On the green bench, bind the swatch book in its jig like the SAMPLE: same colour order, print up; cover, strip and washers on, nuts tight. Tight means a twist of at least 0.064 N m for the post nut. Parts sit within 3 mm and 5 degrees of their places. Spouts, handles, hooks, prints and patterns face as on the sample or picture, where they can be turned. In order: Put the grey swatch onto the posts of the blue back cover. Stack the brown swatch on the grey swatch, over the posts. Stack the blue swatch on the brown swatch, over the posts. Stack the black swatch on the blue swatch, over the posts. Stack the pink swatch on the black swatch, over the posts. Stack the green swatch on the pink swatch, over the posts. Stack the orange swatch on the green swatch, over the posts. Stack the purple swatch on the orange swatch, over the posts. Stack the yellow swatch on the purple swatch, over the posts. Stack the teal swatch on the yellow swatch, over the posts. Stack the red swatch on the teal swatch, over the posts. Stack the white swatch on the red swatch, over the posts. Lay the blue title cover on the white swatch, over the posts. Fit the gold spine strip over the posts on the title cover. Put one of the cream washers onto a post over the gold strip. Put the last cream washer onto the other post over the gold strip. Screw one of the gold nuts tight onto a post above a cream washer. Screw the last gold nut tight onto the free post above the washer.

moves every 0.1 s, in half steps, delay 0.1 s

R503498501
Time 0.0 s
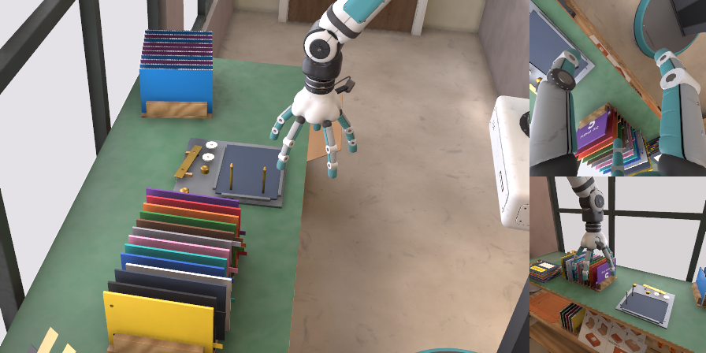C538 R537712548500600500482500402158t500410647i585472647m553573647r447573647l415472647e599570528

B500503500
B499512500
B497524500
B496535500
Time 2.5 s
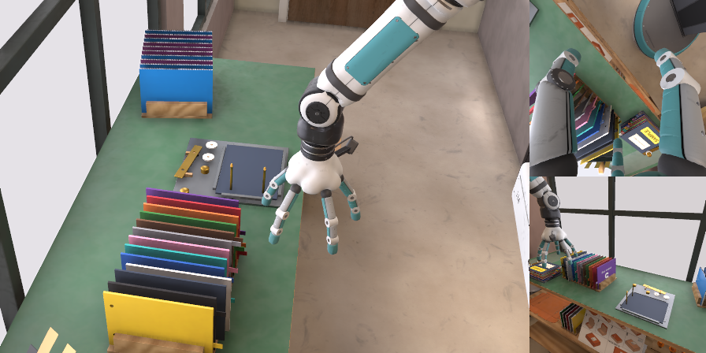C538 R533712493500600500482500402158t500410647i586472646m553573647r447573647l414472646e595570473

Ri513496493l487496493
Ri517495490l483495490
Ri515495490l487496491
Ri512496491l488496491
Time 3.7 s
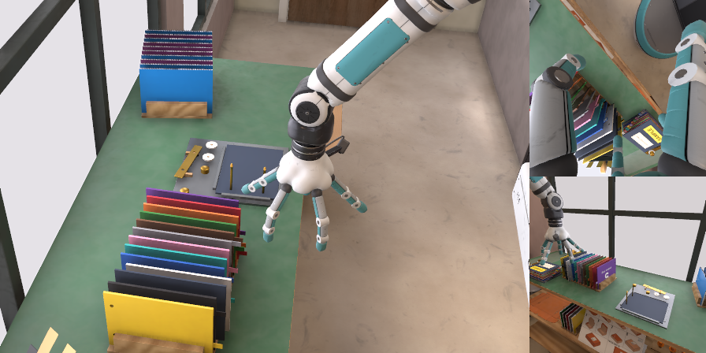C538 R527712493500600500482500402143t500420647i612463630m547565647r453565647l389464631e592572473

R416506509t500506500m494491500r506491500
R400508512500498500500t500505500m494491500r506491500
R388510513t500506500m494491500r506491500
R383512513499498503500t500507500m494491500r506491500
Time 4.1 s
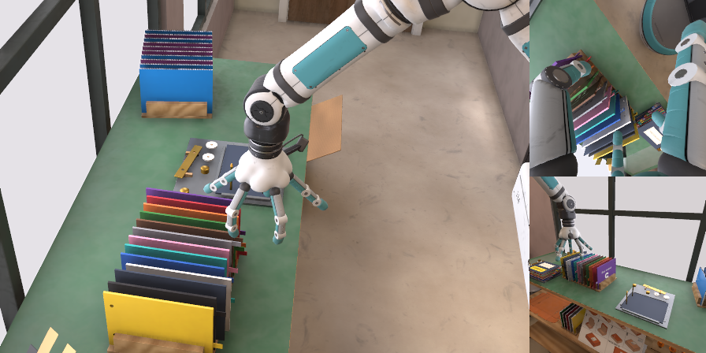C538 R507714495501600500483500401121t500429647i612463630m539554647r461554647l389464631e582581475

R385514512t500508500m493491500r506491500
R396518512501498502500t500508500m493491500r507491500
R410522510501498502500t500508500m493491500r507491500
R431526507t500508500m493491500r507491500
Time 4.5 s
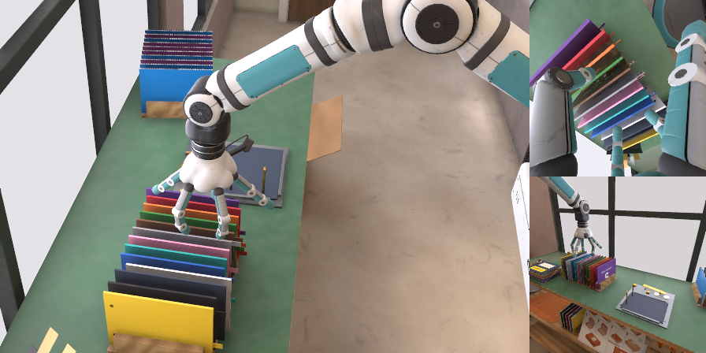C538 R483718498501600500484500401097t500439647i612463630m531543647r468544647l389464631e568599476

R450528505t500508500m493490500r507490500
R471524504t500509500m493490500r507490500
R486518504501498502500t500510500m493490500r507490500
R496508502t500510500m493491500r507491500
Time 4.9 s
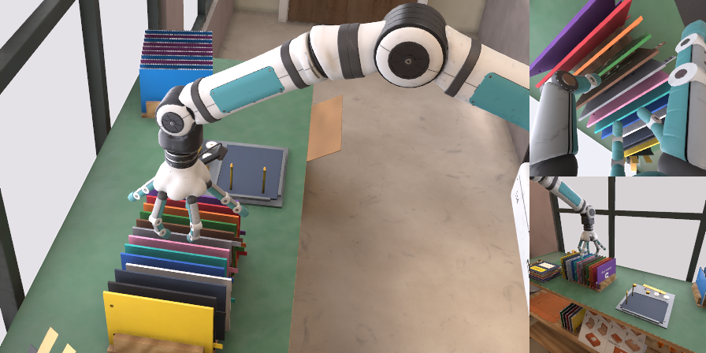C538 R473724499501600500485500401071t500449647i612463630m523532647r477532647l389464631e561613477

R501502502t500511499m493491499r507491499
Rt500511499m493490499r507490499
Rt500511500m493490500r507490500
Rt500511500m493490500r507490500
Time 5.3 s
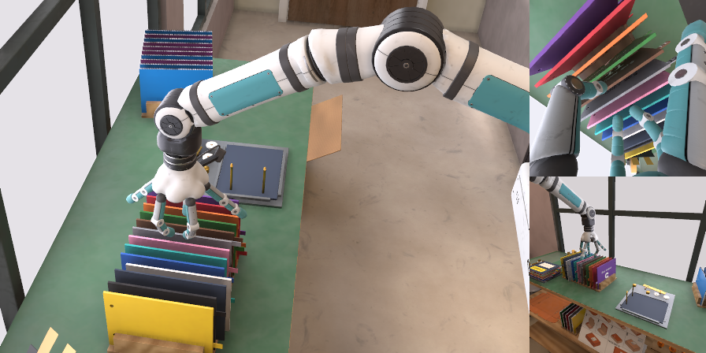C538 R473725499500600500486500401044t500463646i612463630m515521647r485521647l389464631e561615477

Rt500511500m496494500r505494500
Rt500511500m497495499r503495499
R503496501t500511500m498497500r502497500
Rt500511500
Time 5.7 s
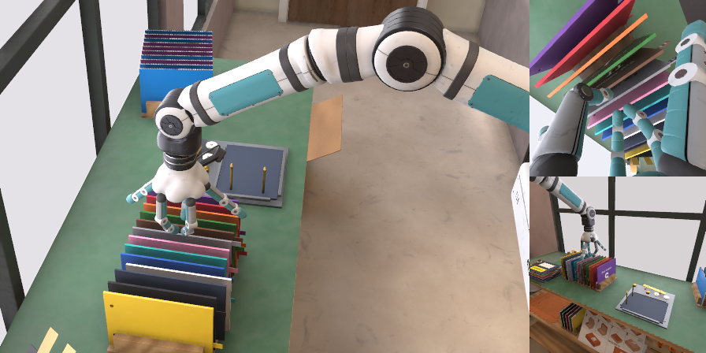C538 R473725499500600500485500401022t500477647i612463630m510513647r490513647l389464631e561615477

Rt500504498i500500499m496495498r504495498l499500499
Rt500501500i501500499m499499500r501499500l499499498
Rt500502500
R503504501t500505498i502500498m498497498r502497498l499499499
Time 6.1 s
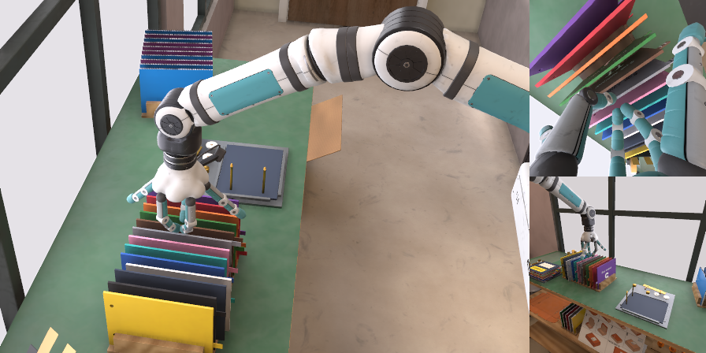C538 R473725499500600500485500401013t500483646i610464632m508510646r492510646l390464632e561615477

R503516501498500501500t500501500i503499497m500501500r500501500l497499497
R503526501t500500501m501501500
R503528501m501502501r499502501l497499497
R502524499l496499496
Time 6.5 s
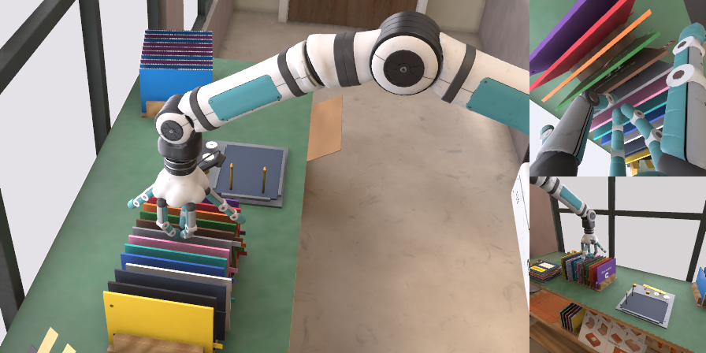C538 R473729499500600500486500401012t500485646i611464631m508511646r492511646l390464632e560617478

R502516499i503499497
R503510501
hold
hold
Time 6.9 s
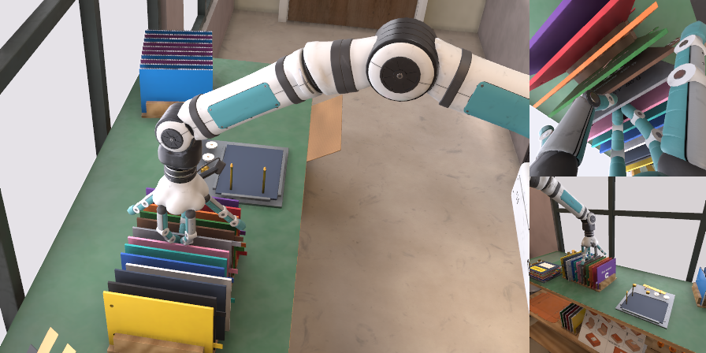C538 R472732499500600500485500401012t500486647i612464630m508511646r492511646l389464631e559620478

hold
Rt500503500i501500499m498498500r502498500l498499498
Rt500505500m497496500r503496500
Rt500505500
Rt500505500i502499498m497496500r503496500
Rt500503498m497497498r503497498
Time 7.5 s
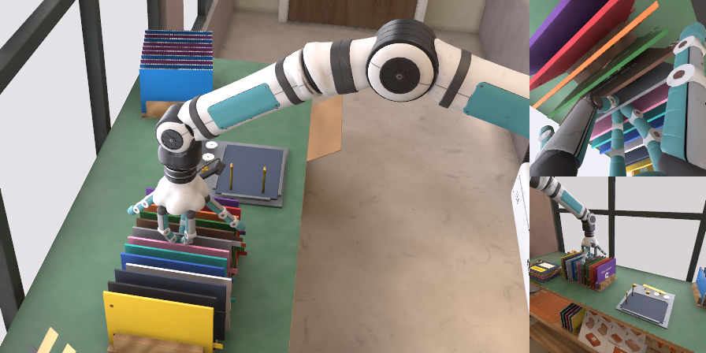C538 R472733499500600500485500401006t500490647i611464631m507509647r493509647l389464631e559620478

Rt500512492i500499500m492491493r508491493l501501500
Rt500520485i496501503m488484486r512484486l503502503
R503498501t500523482i493502506m486482484r514482484l506502505
R503492501t500523484i494502505l506502505
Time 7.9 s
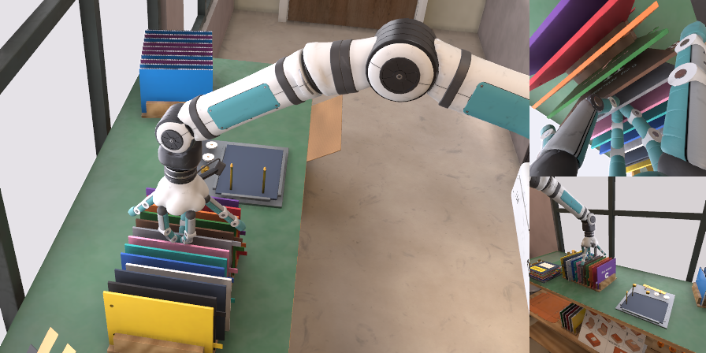C538 R473733499500600500485500401002t500491646i610464632m506507647r494507647l392465633e559620478

R503482501t500522484i494502505l505501504
R503468501i494502505l503501502
R504454500i495502504m487483486r513483486l502501502
R508436499
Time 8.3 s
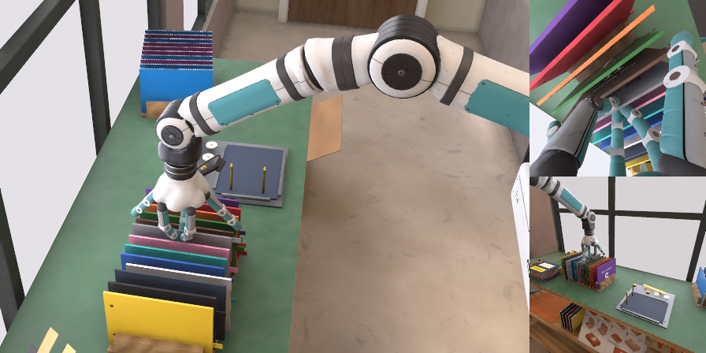C538 R473730499500600500485500401001t500492646i603466638m506507646r494507646l398467639e560618478

R514418498
R523406498
R536402497
R546402495
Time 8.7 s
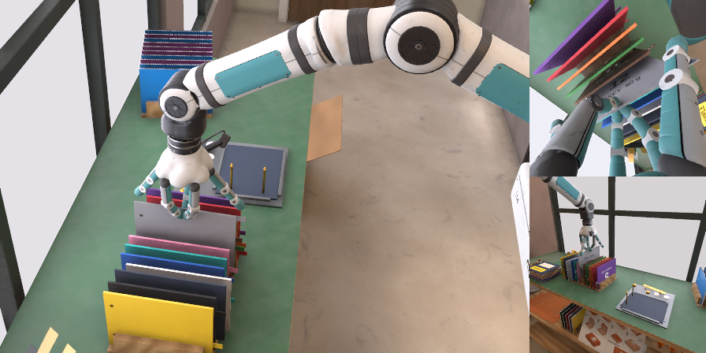C538 R475713498499600500485500401001t500492646i600468640m506507646r494507646l401468641e565605476

R554406493
R555414501503496503500
R550428519510486508500
R541444538517478514500
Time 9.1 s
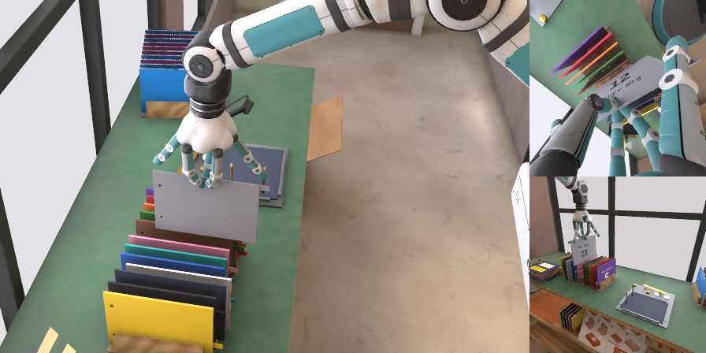C538 R486694497498600501487501401001t500492646i600468640m506507646r494507646l401468641e576587474

R535466552520476515500
R531484560521476517500
R528498567521476517500
R527508569522476519500
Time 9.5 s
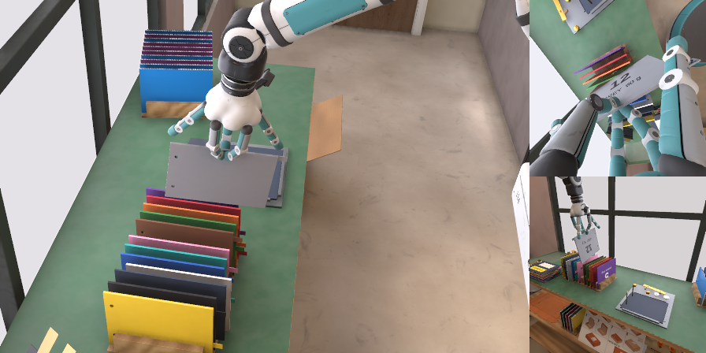C538 R493686508485598513503514401001t500492646i600468640m506507646r494507646l401468641e588575474

R525516570522476519500
R524520573522476519500
R523524575522476519500
R523530575522478519500
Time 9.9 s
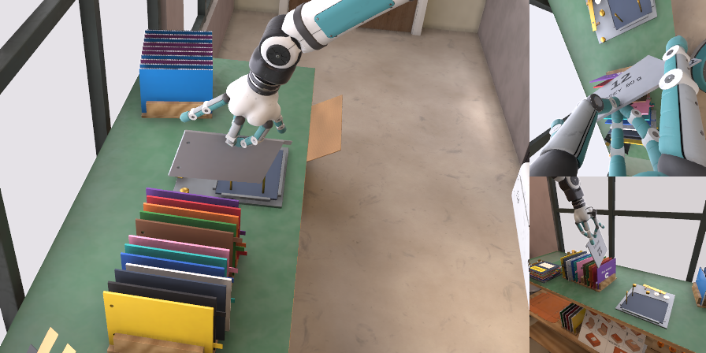C538 R497689524469592524518531406001t500492646i600468640m506507646r494507646l401468641e594572477

R523534575522478519500
R522536573522476519500
R525536574523478518500
R525536574522478519500
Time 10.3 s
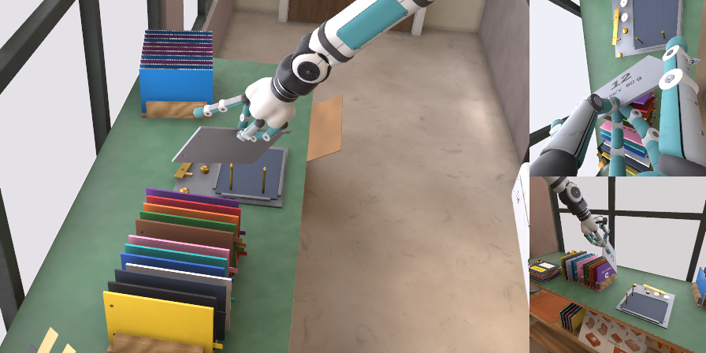C538 R501696540452582531528548417001t500492646i600468640m506507646r494507646l401468641e595574484

R525536574522476521500
R524540573522476521500
R524540568522478521500
R525540566522480521500
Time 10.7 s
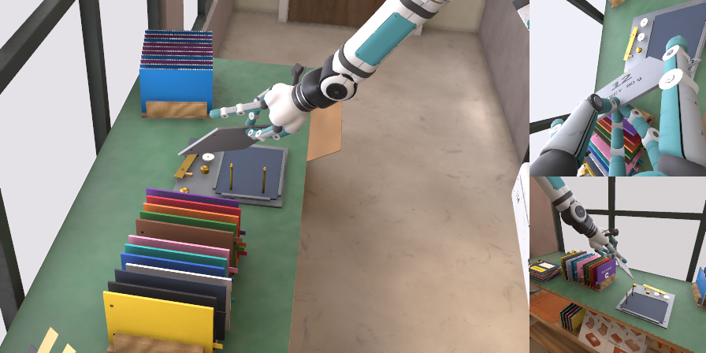C538 R506705556435569533534565432001t500492646i600468640m506507646r494507646l401468641e594581496

R527542565522480521500
R526542563522478521500
R525540561522480521500
R526540558523480522500
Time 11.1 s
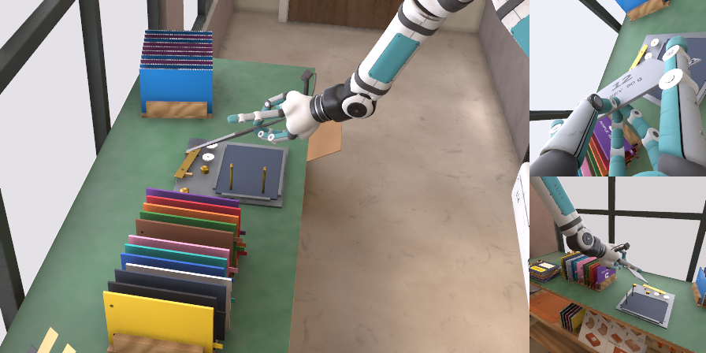C538 R510714570421553531533580449001t500492646i600468640m506507646r494507646l401468641e594593512

R527540556525482522500
R528542553525482522500
R527540551525482522500
R528540547523482522500
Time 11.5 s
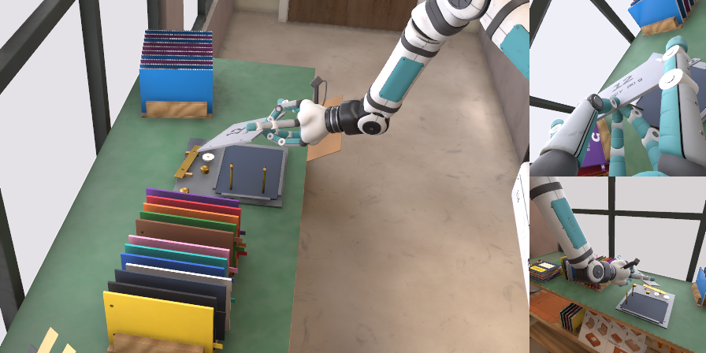C538 R515723583410534527526592469001t500492646i600468640m506507646r494507646l401468641e597611526

R529540544523482522500
R527540541525484522500
R524536535524486520500
R520532526521486517500
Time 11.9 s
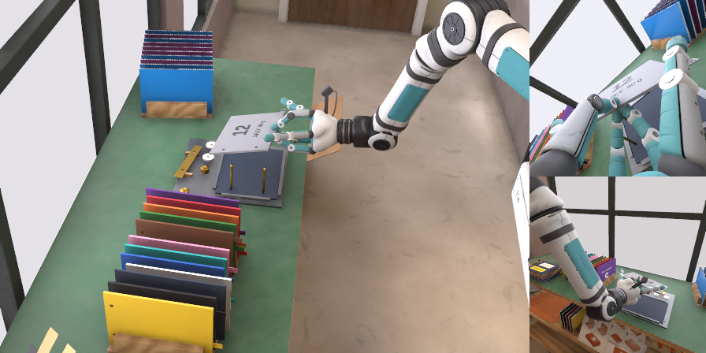C538 R521732593403515518513599489001t500492646i600468640m506507646r494507646l401468641e604634536

R515526519515488515500
R512520512512492512500
R509514505510494508500
R507506501507498506500
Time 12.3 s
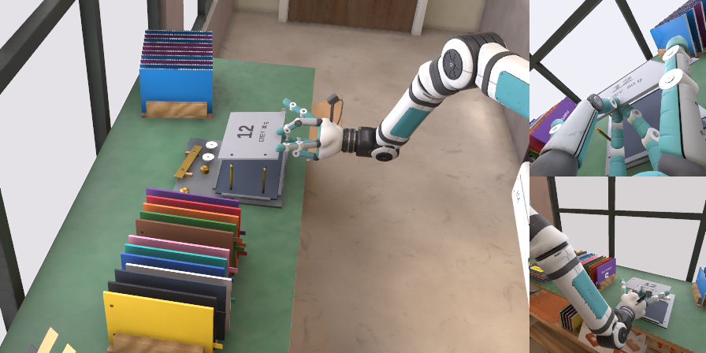C538 R524738598401503510503600502001t500492646i600468640m506507646r494507646l401468641e608652539

hold
hold
hold
hold
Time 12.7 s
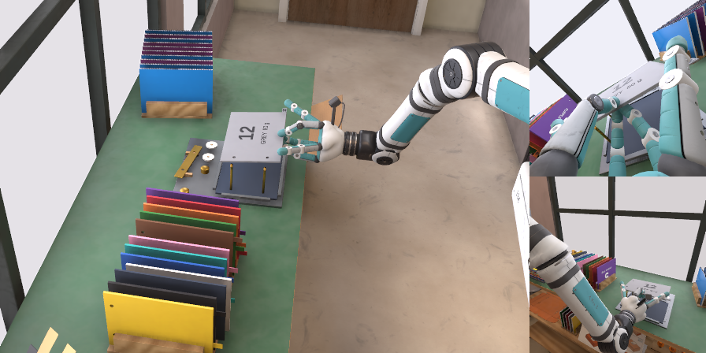C538 R525739598400500509501600505001t500492646i600468640m506507646r494507646l401468641e609655539

hold
R498496496
hold
hold
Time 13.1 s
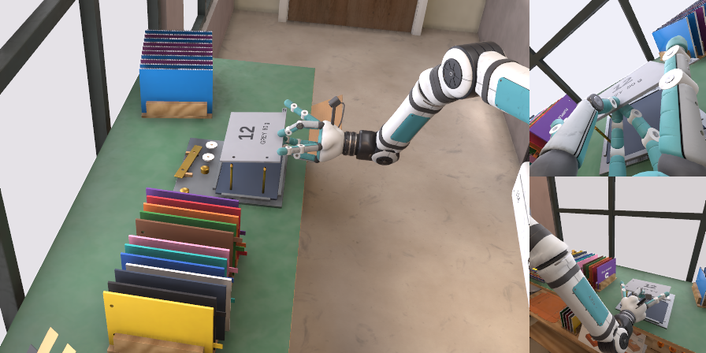C538 R524739598400500510501600505001t500492646i600468640m506507646r494507646l401468641e609655538

hold
R500508500499498507500
R497520499497498512500
R499526498498500510500
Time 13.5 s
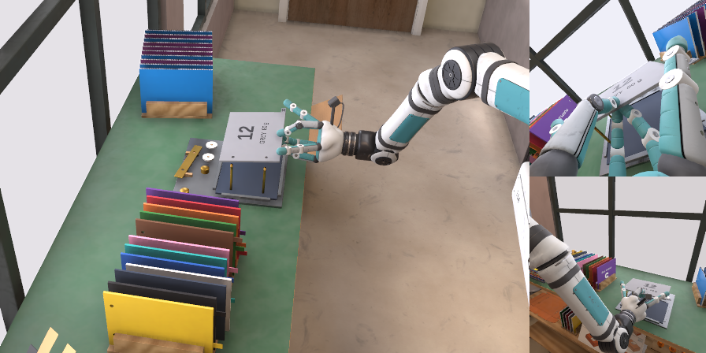C538 R524740598400498509499600505001t500492646i600468640m506507646r494507646l401468641e609658538

R501520497
R503516497
R501510497
R501508497
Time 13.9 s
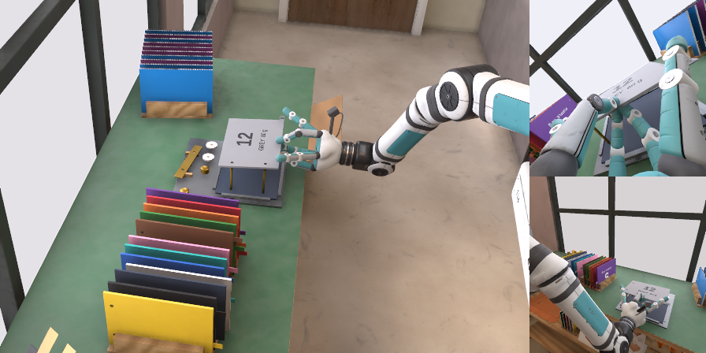C538 R524745598401494509495600504001t500492646i600468640m506507646r494507646l401468641e609667536

R502508499
R502512499
R501516497
R501520497503500501500
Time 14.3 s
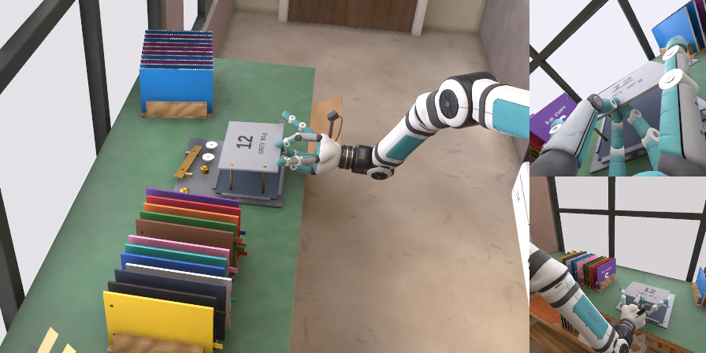C538 R524748598401494509495600504001t500492646i600468640m506507646r494507646l401468641e610670535

R503526497
R501528497
R501524497
R501516497502500499500
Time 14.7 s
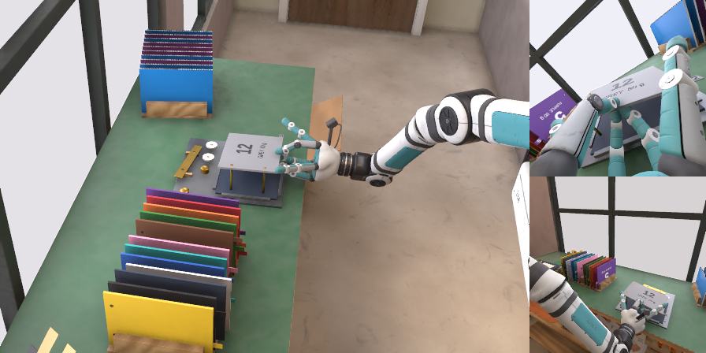C538 R524754598401494509494600505001t500492646i600468640m504508646r493506646l402468641e611679532

R502508499t500523483m490482486r515485486l499499499
hold
hold
hold
